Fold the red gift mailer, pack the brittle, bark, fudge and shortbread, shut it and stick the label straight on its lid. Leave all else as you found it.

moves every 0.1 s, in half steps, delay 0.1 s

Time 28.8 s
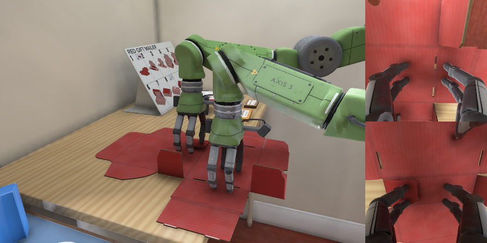C520 R506582427496599489462488408069t519458647i518543647m482543647r482456646e585522423 L525585388501600500461500408070t518543647i518456647m482456647r482543647e585535342

R537452552496500502500r500501501 Lm500502500
R562460561487500505500
R600476551483500507500 Li500499500
R631492534483500505500 L506512498r500501501
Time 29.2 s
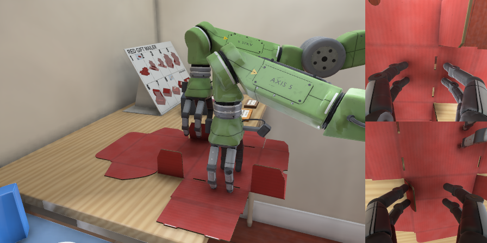C520 R511574435494599487462486409070t519457646i518543647m482543647r482457647e591525427 L525585388501600500462500408071t518543647i518455647m482456647r482542646e585535342

R653506523483500505500r500500499 L505500496500500500500i500499500m500503501
R659514522482498503500 L501488497501500502500
R660524515482498503500 L479484507i500501500
R653532508482500503500r500499500 L457486516i500502500m500499500
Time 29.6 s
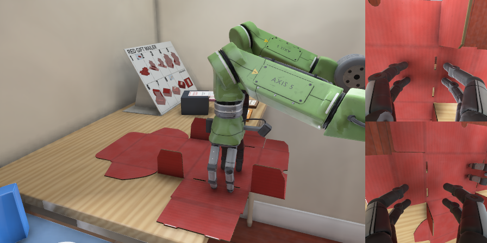C520 R544573443487596473463471412070t519457646i518543647m482543647r482458647e618537428 L526584388500600500461500408072t518543647i518455647m482458647r482543647e586535342

R625546498487500501500 L451500518r500500499
R592556486 L459510517
R550554475 L476518510
R517542467 L490522502
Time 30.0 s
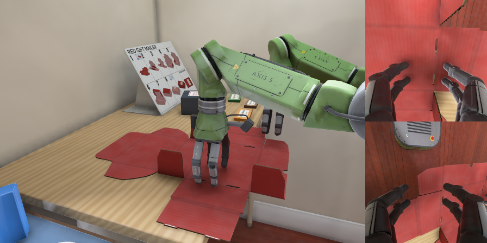C520 R571582442484592465464462415070t519457646i518543647m482543647r482457646e641543420 L516584392501600499462500408070t518543647i518457647m482458647r482543647e577532347

R492522449 L499516498501500502500
R478506433 Lm500499500
R478480448 Lr500499501
R485458469500500500500
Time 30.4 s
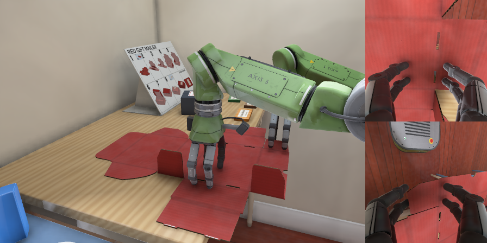C520 R571587432486593466464463415071t519457646i518543647m482543647r482457646e644547416 L515585393500600501461501408070t518543647i518457646m482458647r482544646e576533348

R487446475506500498500t500503500i500498500m500498500r500502500 Lm500498500
R488448470513498495500t500509500i500490499m500490499r500511499
R482456458517498493500t500516499i500480497m500480497r500521497 Lr500496500
R476464443517498493500t500518498i500477496m500477496r500524496e481472495 Li500497501
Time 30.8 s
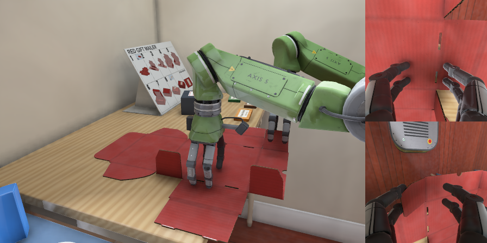C520 R568578427487595471463468413071t519454646i518541647m482541647r482458646e643543416 L515585393499600500461500408067t518543647i518459646m482458646r482545646e576533348

R473478435513498495500t500507500i500490499m500490499r500513499e482476492 Li500497501m500498501e504510498
R472496434509500496500t500491501i500515502m500515502r500487502e484488492 Li500497501m500498501r500496501
R476518438509500496500i500521503m500521503r500477503e481508491 Lr500496501e502508499
R479530450509500496500m500517502r500477501 Li500497501r500496501
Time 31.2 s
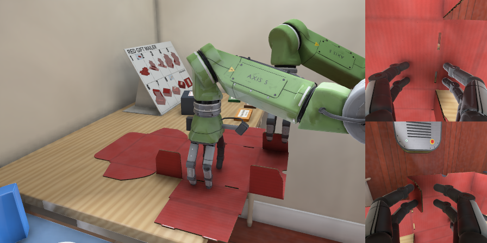C520 R563574414492598481462480410043t519467646i518526645m482526645r482472645e638539414 L514585393500600501462500408069t518543647i518458646m482457647r482544646e576533348

R485540465509500496500r500484499
R490540476507500497500r500491499 Lr500496501
R496528486t499499500r500503500
R501508497501500502500r500508500 Lm500499500
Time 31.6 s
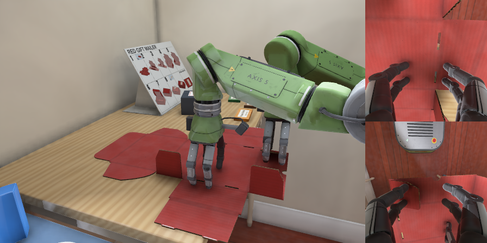C520 R559581405496599489461488409069t519457646i518543647m482542647r482449646e635542412 L514585393499600500461500408069t518543647i518457647m482457647r482544647e576533348

R508478514501500502500r500510501 Li500497501
R514454533504500498500r500509500 Lr500496500
R523450555506500498500r500506500e512454508 Le502508499
R529456570507500497500r500503500
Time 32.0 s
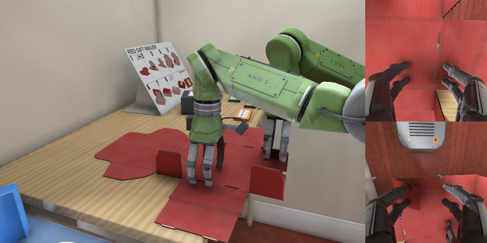C520 R560578408496599490461489408070t518457646i518543647m482542647r482456647e636541413 L514585393499600500462500408069t518543647i518457647m482457647r482544647e576533348

R531444552513500495500r500499500
R527432523514500492500 Lr500495500
R515450505510500494500 Lm500499500
R504482500 Li500496500m500501500
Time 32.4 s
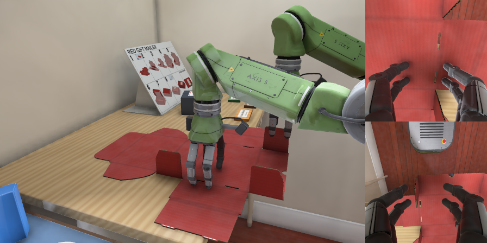C520 R567566419499600498461498408071t518457646i518543647m482543647r482458646e639529413 L514585393500600500462500408069t518543647i518458647m482456647r482544647e576533348

Lm500501500
Lm500501500
Li500496501
hold
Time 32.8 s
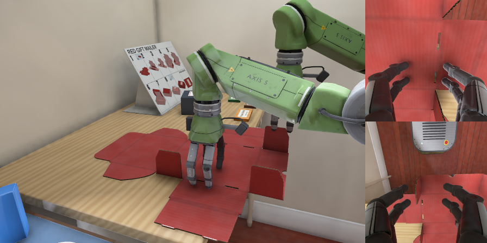C520 R567564419500600500461500408071t518457646i518543647m482543647r482457646e639527413 L514585393500600500462500408069t518543647i518457646m482456646r482543646e576533348

hold
Lr500495501
hold
R501500502
Lm500502500
hold
R500500500
hold
R501500493505482502500t500506500i500494500m500495500r500506500
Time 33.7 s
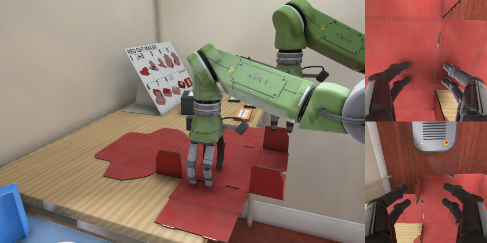C520 R567564419500600500461500408071t518457646i518543647m482543647r482457646e639527413 L514585393499600500462500408069t518543647i518457646m482457646r482543647e576533348

R506502482514450507500t500511500i500489500m500489500r500511500 L506520498
R508502473521428509500t500512500i500488500m500488500r500512500e532520493
R511502469524420510500t500512500i500488500m500488500r500512500e537524495 Li500495501e502510499
R510502472524420510500t500512500i500488500m500488500r500512500 Lr500495500
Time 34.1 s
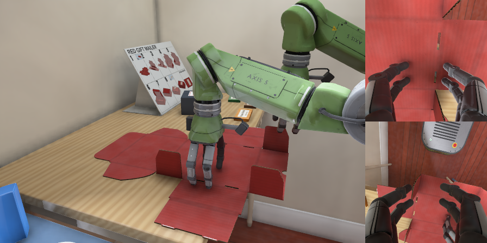C520 R568564416495600508492508401053t518466646i518535647m482534647r482466646e643529412 L514585393499600500462500408069t518543647i518457646m482457646r482543647e576534348

R508504473524422510500t500505500i500495500m500495500r500505500 Lm500500501
R508504473524422510500t500509498i500485496m500485496r500514496 L506520500
R511504474521422509500t500502500i500498500m500497500r500502500
R511510474522422510500t500503499i500495499m500494499r500505499
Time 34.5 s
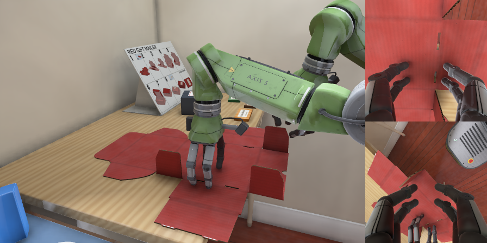C520 R569564411481597518541524412034t518475646i518525647m482525647r482475646e652533413 L514585393499600500462500408070t518543647i518457646m482457647r482543646e576534348

R509518475525422513500t500515495i500480493m500480492r500520493
R503542481526438520500t500500501i500500501m500500501r500500501
R497576493526464530500t500504499i500493498m500493498r500507498 Li500496501
R495588498518482532500t500493503i500511504m500512504r500489504
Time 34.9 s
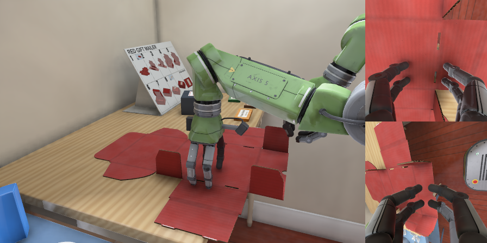C520 R571569405459589520579545459007t518487643i518510642m482509642r482490642e664537418 L514585393499600501462501408070t518543647i518457646m482458647r482543646e576534348

R496576500507494523500 Lm500499500
R493560503504500514500
R487548505502500510500m500503501
R480534510501500508500m500501501
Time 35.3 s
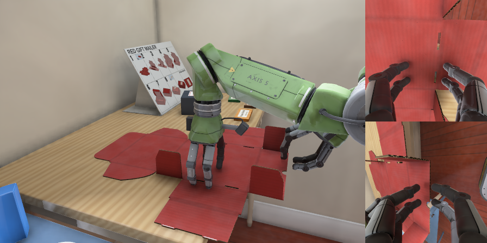C520 R569585405443579524573562470023t518480646i518519646m482519646r482481646e673543424 L514585393499600501462501408069t518543647i518457647m482458647r482543646e576534348

R469516515 Lr500495501
R467498514
R472482512
R482474508499502498500 Lm500498500
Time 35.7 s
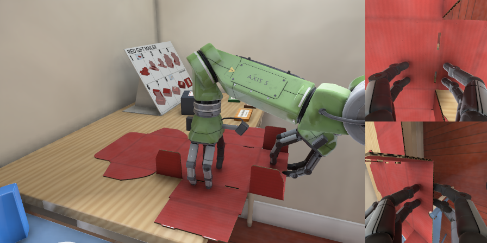C520 R563588407440576524571564471024t518480646i518520646m482521647r482480646e672545421 L514585393499600501462500408069t518543647i518457647m482458647r482543646e576534348

R487472505498502494500
R485468506495500489500
R482462508493500479500i500498500e450508473 Le504504498
R473460509491500473500m500496499
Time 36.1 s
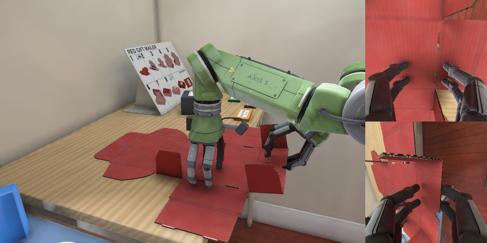C520 R560583409444580523573561469027t518480646i518523647m482523647r482480646e667545418 L514585393499600500462500408070t518543647i518457646m482457647r482543647e576534348

R467460509487500469500i500495499 Lm500501500
R463464511485500465500i500493498m500493498
R459470515485500463500i500492498m500492497
R459478515484500461500i500491497m500491497 Lr500496500
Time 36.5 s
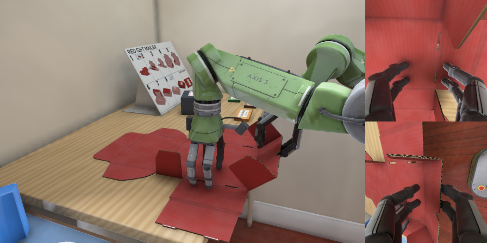C520 R556576411463592516585540465029t518480646i518525648m482525648r482480646e650543412 L514585393499600500462500407070t518543647i518457646m482456647r482543647e576533348

R462486514484500461500i500491498m500491498
R472492510488502470500i500491498m500491498
R484494504494502485500
Rm500493498
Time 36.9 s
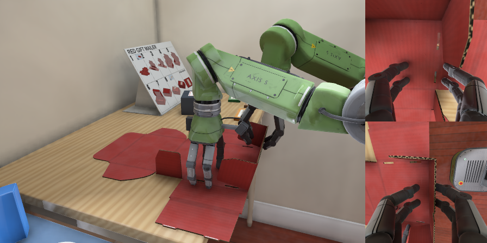C520 R549574413489599505592512462025t518480646i518521647m482521647r482480646e630535412 L514585393499600501462500407070t518543647i518457646m482457647r482543646e576533348

hold
Lr500496501
R491498504498500496500t500494500i500501499m500501499r500494500
R476500510495498487500t500488500i500509499m500508499r500489500
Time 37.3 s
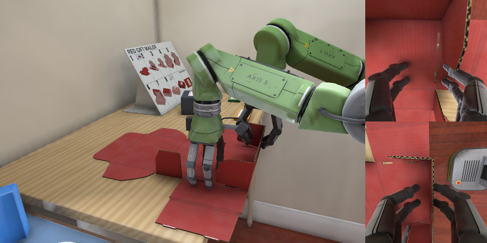C520 R549574413491599504592510462023t518480646i518519646m482520646r482480646e628534412 L514585393499600501462500407070t518543647i518457646m482457647r482543646e576533348

R471504514492498482500t500484500i500517499m500517499r500484500 Lm500501500
R477510512492498482500t500482500i500523499m500522499r500482500
R482516508493500483500t500482500i500526498m500526498r500481500 Lr500497501
R487518505495500487500t500482500i500528497m500528497r500480500 Li500497502
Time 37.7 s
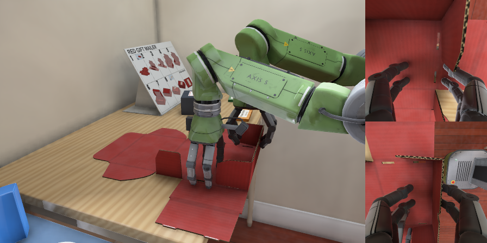C520 R545575415503600499593497463057t518464646i518537646m482536646r482465646e618529413 L514585393499600501462500407070t518543647i518456646m482457647r482542647e576533348

R489518505495500489500t500482500i500528496m500528496r500480500
R489520505495500489500t501482500i500528496m500528496r500481500
R491520504495500489500t501486500i500521496m500521496r500486500 Li500497501
R493522503497500493500i500512498m500512498
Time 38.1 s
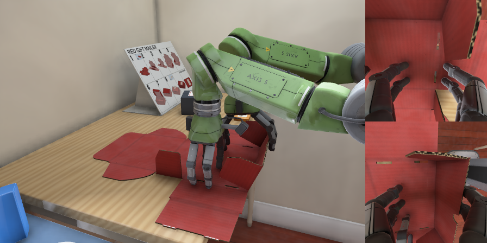C520 R542579416513599495592487463114t518442647i518572642m482572642r482442647e610527415 L514585393500600501462500407070t518543647i518457647m482457647r482543647e576533348

R492524506t500497500i500501501m500501501
R492528506500500500500i500493505m500493505
R493526505i500484509m500485509 Li500498501r500498500
Rt500502501i500479512m500480512r500503501
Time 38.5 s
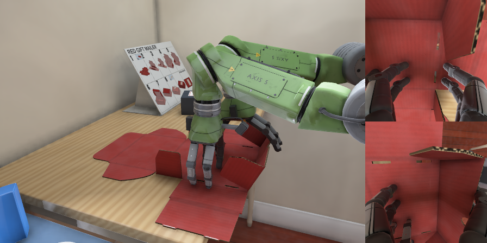C520 R541582417517598493591482463126t519434647i518592635m482591636r482435647e606527416 L514585393499600501462500407070t518543647i518457647m482457647r482543647e576533348

Rt500506501i500471514m500471514r500509502
R498526505i500471514m500470514
hold
R498528505i500473512
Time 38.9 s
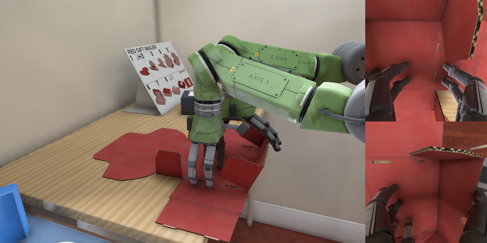C520 R541582417517598493591481464126t519436647i518589637m482589638r482441648e606527416 L515585393499600501462501408070t518543647i518457647m482457647r482543646e576533348

Rm500480507 Lt500497500i500501500m500503500r500496500
Ri500489503m500489503r500499500 L504518498t500495500i500508500m500505500r500495500
Rt500500501i500492502m500492502r500500501 L503512497t500495500i500511500m500505500
Rt500501501i500492502m500492502r500501501 L493496488497500499500t500495500m500505500
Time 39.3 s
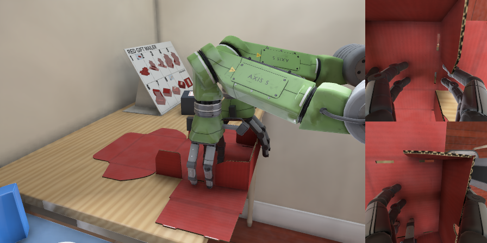C520 R540583417514599494592485463109t519441648i518566648m482565648r482447649e607528415 L515585393500600501462501408069t518541647i518456647m482458647r482542646e576533348

Rt500501501i500492502r500502501 L479478481497498499500t500495500i500505500m500505500r500495500
L465458484t500496500i500505500m500505500r500495500
Rt500498500i500497501m500497501r500499500 L456452493t500494499i500510498m500509499r500490499
Rt500496499i500501500m500500501r500496500 L440460506t500480495i500530492m500529493r500471493
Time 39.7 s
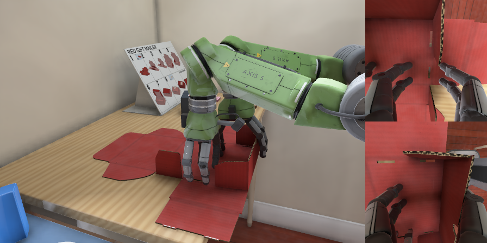C520 R539583417513599494592486463100t519444649i518560649m482560649r482448649e607528415 L512582390500600500463500407055t518535647i518464647m482463647r482537646e573530348

L426474520t500497500i500503500m500503500r500497500
L432484524t500505501i500493502m500494501r500506502
Rm500499500 L449494519i500484504
L474498511t500506501m500492501r500508501
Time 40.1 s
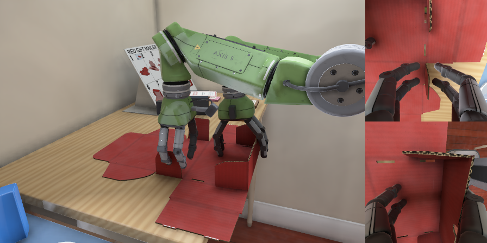C520 R539583417513599494592486463105t519441648i518562649m482563649r482448649e607529415 L497574393501600499463500407035t518527646i518476645m482475645r482525645e561521353

L491500504
hold
hold
hold
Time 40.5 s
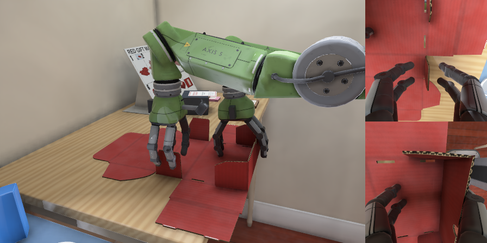C520 R539583417513599494592486463106t519441648i518562649m482562649r482448649e608529415 L493574394501600499463500407050t518533647i518468647m482467646r482533646e558519354

hold
L499502503
L499504503
hold
hold
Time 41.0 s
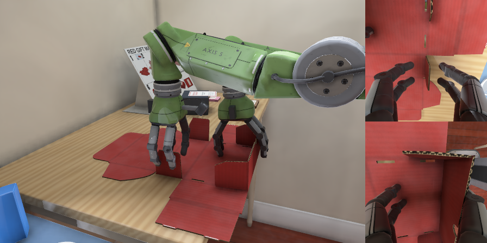C520 R539583417513599494592486463106t519441648i518562649m482562649r482448649e608529415 L493574394500600500463500407050t518533647i518467647m482467646r482533646e558519355

hold
Lm500512501r500488501
Lm500517497r500483497
Lm500517497r500483497
Lm500518495r500483495
